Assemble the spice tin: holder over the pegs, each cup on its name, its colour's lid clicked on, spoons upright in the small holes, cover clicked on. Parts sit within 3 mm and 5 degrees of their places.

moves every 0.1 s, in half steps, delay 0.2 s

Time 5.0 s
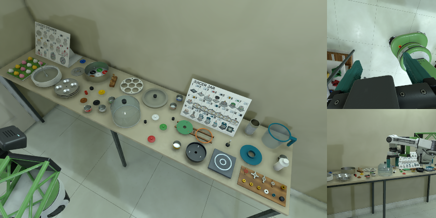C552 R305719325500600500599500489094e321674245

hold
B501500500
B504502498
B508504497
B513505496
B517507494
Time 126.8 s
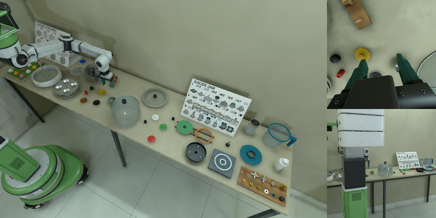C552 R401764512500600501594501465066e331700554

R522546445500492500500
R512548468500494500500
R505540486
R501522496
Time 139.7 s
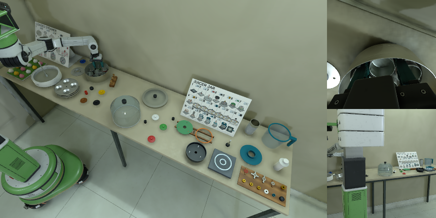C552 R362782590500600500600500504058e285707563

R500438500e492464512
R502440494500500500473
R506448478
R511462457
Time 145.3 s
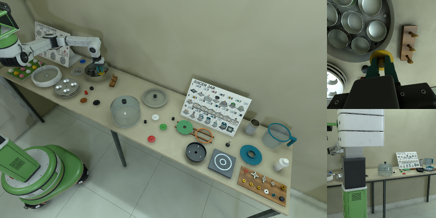C552 R378762554500600499600500504016e296701564

R497514521
hold
hold
hold
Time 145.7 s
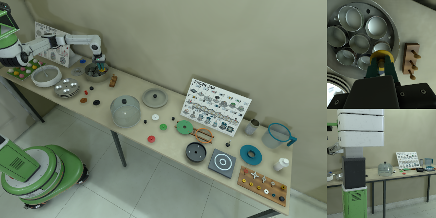C552 R377765565500600500600500504016e295701564

R501522498
R501542498500502500500
R501546498
R501534498501500498500
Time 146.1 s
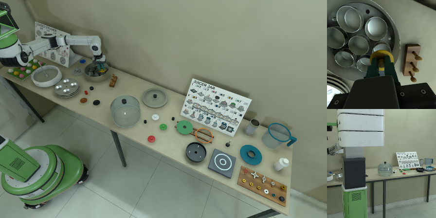C552 R377767565500600500600500504016e295702564

R501528498
R498522499
R498520499
R500518500
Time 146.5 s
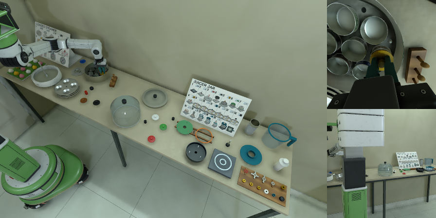C552 R377776565500600500600500504016e295707562

R500518500
hold
hold
R500510500e502498501
R500502500
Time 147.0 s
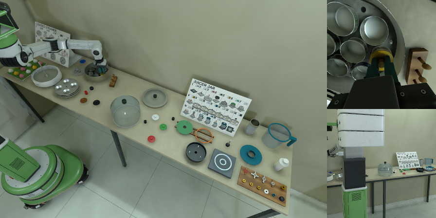C552 R377777565500600500600500504016e295708562

R500498500
R500492500
hold
R500494500
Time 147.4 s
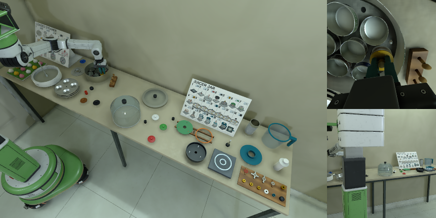C552 R377776565500600500600500504016e295707562

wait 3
R500502500
R500506500500500500510
hold
hold
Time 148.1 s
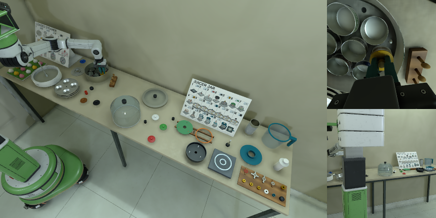C552 R377776565500600500600500504016e295706563

hold
hold
hold
hold
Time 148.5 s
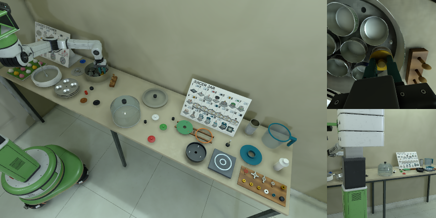C552 R377776565500600500600500504026e295707562

hold
R501478498
R500456497
R495448488
R488456474499500502506
R479468445e485486505
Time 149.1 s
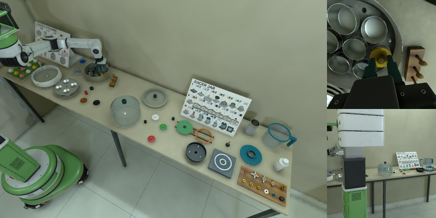C552 R377772565500600500600500504026e295705563

R471478418
R463488403
R459496398e481516494
R461498396e490516494
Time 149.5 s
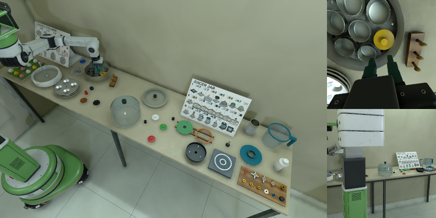C552 R373765554500600500600500504031e291702564

R462500395e495518493
R461502393e502522491
R461500393e509526489
R461500396e516528488
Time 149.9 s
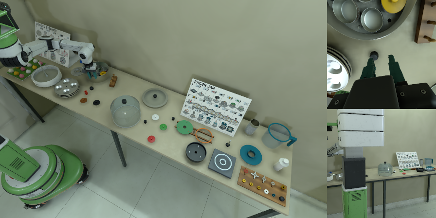C552 R365764532500600500600500504032e288706563

R461502396e525530487
R464512402e529534483
R467528410e528542477
R473548431e515542476
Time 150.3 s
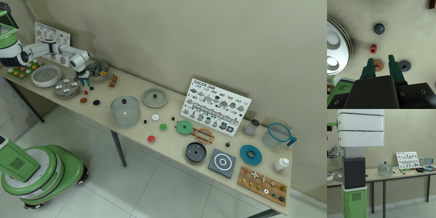C552 R356764510500600500600500504032e291712560

R481562452
R490558475
R496546489500500500500
R498526499
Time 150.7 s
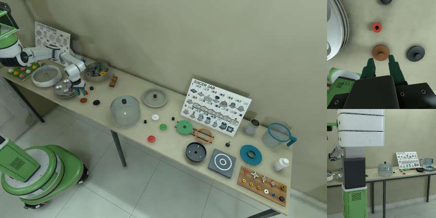C552 R351774495500600500600500504032e295720556

hold
R500500500
hold
hold
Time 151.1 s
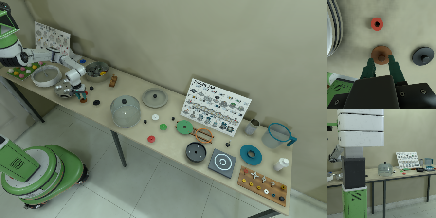C552 R350780494500600500600500504032e294723554

R500512500
R500524500
R500528500
R500524500
hold
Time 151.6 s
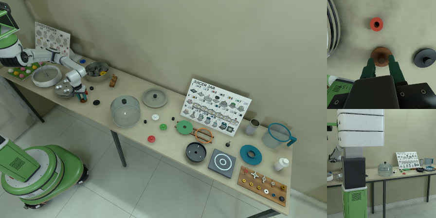C552 R350783494500600500600500504032e293724553

R498504499e500496503
hold
R500500500500500500475
hold
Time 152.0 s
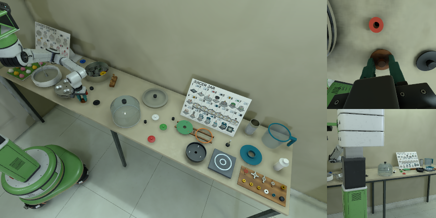C552 R350786493500600500600500504032e292725553

hold
hold
hold
hold
hold
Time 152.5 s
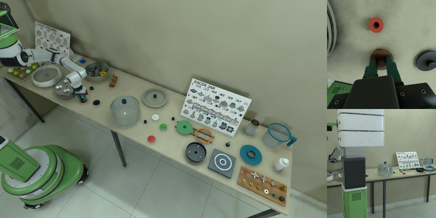C552 R350786494500600500600500504019e293725553

hold
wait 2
R500476500
R499448502
R498422509e510474516
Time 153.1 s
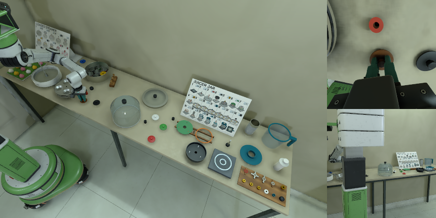C552 R350786494500600500600500504016e293725553

R500412518e509462524
R501418538e493456526
R498436560e469454526
R497460582e444452525
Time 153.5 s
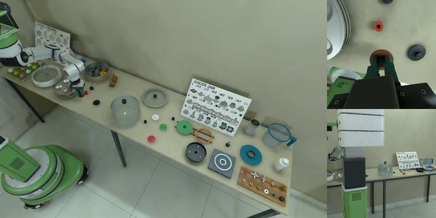C552 R350769496500600500600500504016e294719556

R498478599e429454520
R498490608e427460513
R499496611501498498500e434466506
R499500611e442470502
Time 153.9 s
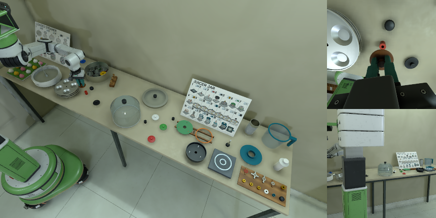C552 R350762515500600500600500504016e284710561

R499500611e451472502
R497500609e462474501
R497500609e470478501
R498504605e479484500
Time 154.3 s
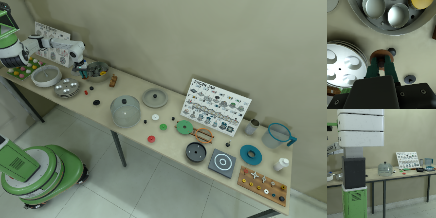C552 R349761538500600500600500505016e271703562

R498508597e489488501
R499514571
R499518544
R500512518
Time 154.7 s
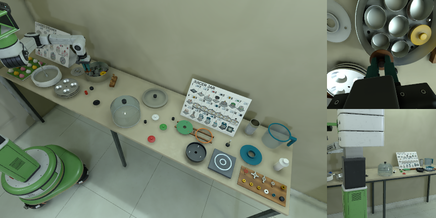C552 R349763559500600500600500505016e267699562

R500504506
R500500500
hold
hold
R501522498
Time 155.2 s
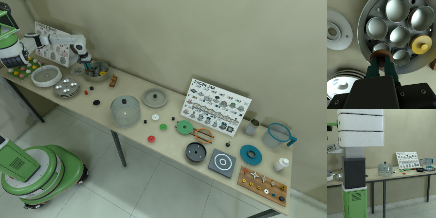C552 R349765563500600500600500505016e266700562

R501544498
R501546498
R501536498
R500526500
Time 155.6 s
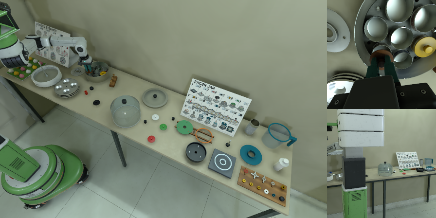C552 R349771563500600500600500505016e267703561

R500522500e504504498
R498520499
R498518499
R498516499
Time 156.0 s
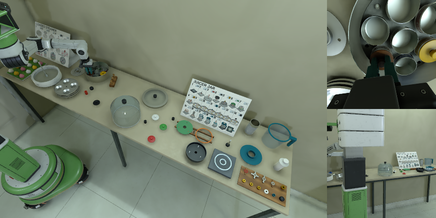C552 R349776563500600500600500505016e267706560

hold
R498516499499502502500
hold
hold
R498508499
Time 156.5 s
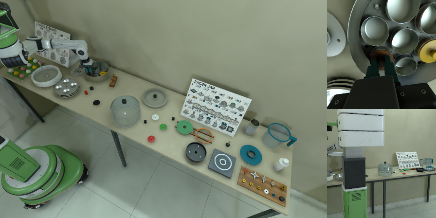C552 R349777563501600500600499504017e267706560

R498502499
R498496499
R498492499
R500492500
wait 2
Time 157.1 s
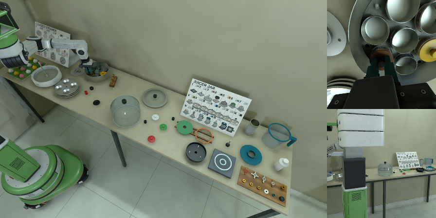C552 R349776563500600500600500504016e267706560

R500502500
R500506500500500500510
hold
hold
hold
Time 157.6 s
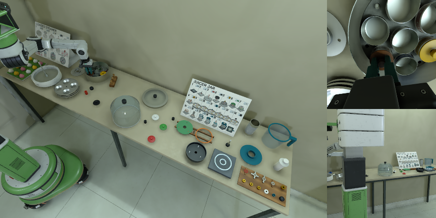C552 R349777563500600500600500504016e267706560

hold
hold
R500476500
R500454497
R505448486
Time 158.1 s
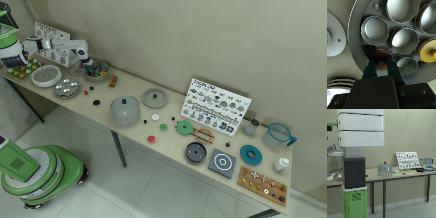C552 R349776563500600500600500504026e267706560

R511456470500500500506e509478511
R523468440e525486511
R533478414
R539488398
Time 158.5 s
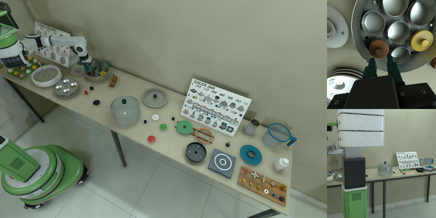C552 R351766559500600500600500504026e268702562

R540496394
R540500391
R540500391e582520498
R540500391e587518494
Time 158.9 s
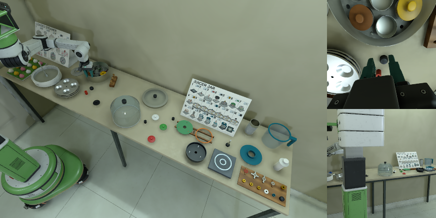C552 R359764537500600500600500504032e278704563

R540500394e590522489
R540500394e595526480
R540502394e599526472
R537512397e597526465
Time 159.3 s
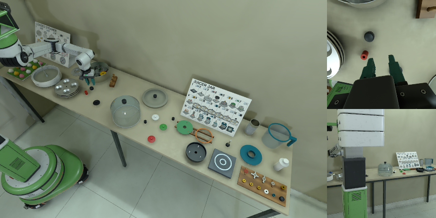C552 R367764514500600500600500504032e296708562

R535526406
R528546426
R518562449
R509562471
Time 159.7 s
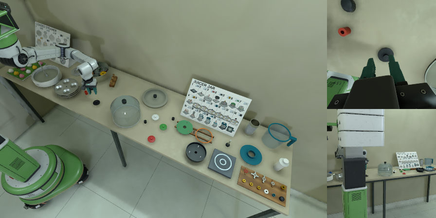C552 R375768494500600500600500504032e316714555

R505548488e501520487
R501526498e498506496
R500508500
R500500500500498500500
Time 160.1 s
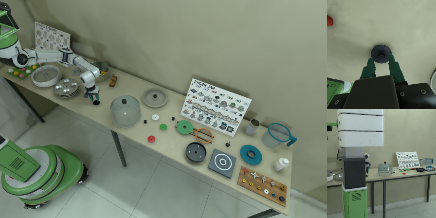C552 R377780488500600500600500504032e320721549

hold
R500500500500500500500
R500506500
R499518502
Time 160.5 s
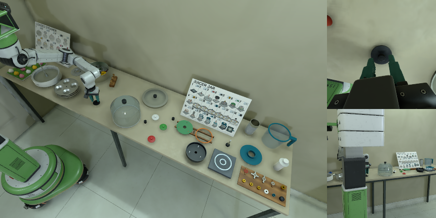C552 R377780488500600500600500505032e320721549

R499526502
R499526502
R500518500
R500508500
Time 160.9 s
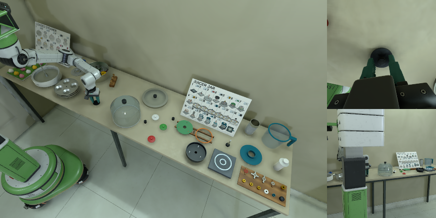C552 R377784489500600500600500504032e319723548

hold
hold
R500500500500500500475
hold
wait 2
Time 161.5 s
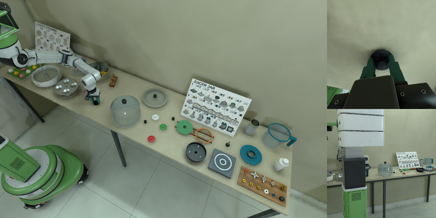C552 R377786489500600500600500504032e319724548

hold
hold
hold
hold
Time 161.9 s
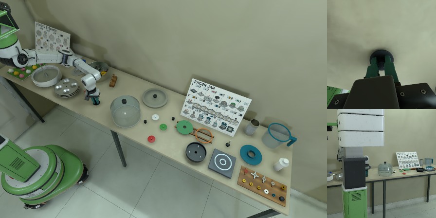C552 R377786489500600500600500504016e319724548

R500474500
R499446502e509476514
R498422509e508464521
R494410519e504456525
R487418539
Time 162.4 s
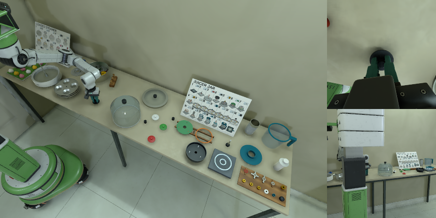C552 R377781489500600500600500504016e319722549

R481436558
R474460581
R471480597500500500500
R467492604e407472533
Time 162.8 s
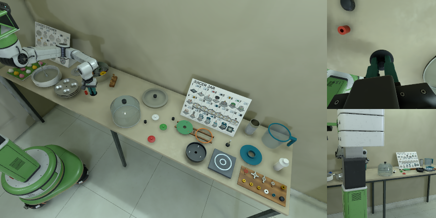C552 R374764497500600500600500504016e316713555

R466498606e407470527
R466500606
R467500607
R467500607
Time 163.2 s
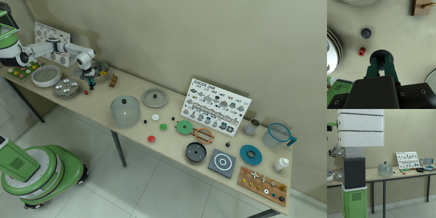C552 R367761518500600500600500504016e297708562

R466498606e432476504
R466498606e439474503
R466500606e446476501
R469500605
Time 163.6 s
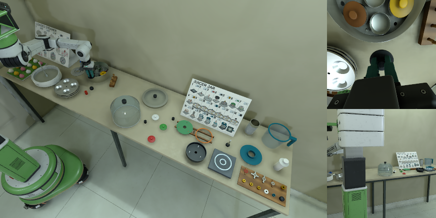C552 R360762541500600500600500504016e281703563

R467500604
R467502601
R471508594
R478514571
